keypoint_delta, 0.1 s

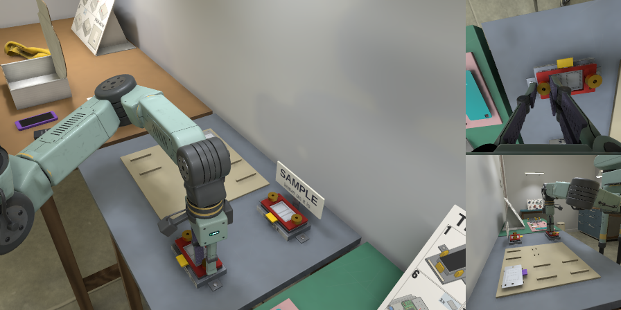R -44 621 490, 0 100 0, -39 0 92, 23. Base. Camera 673, 1 59 80, 100 -1 0

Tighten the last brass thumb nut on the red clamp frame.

R500500501489500505510500494 B500500500
